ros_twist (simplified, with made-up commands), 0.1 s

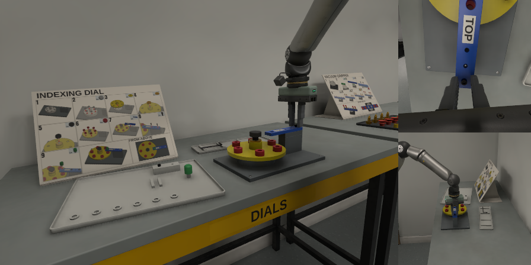R -28 -511 109, 0 0 -100, 17 -99 0, 19. Camera 587 10 260, -42 -88 -22, -89 44 -6

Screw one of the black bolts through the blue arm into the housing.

twist: {linear: {x: 0.001, y: 0.004, z: 0.002}, angular: {x: 0.01, y: 0.01, z: 2.03}}
gripper: {position: 0.019}
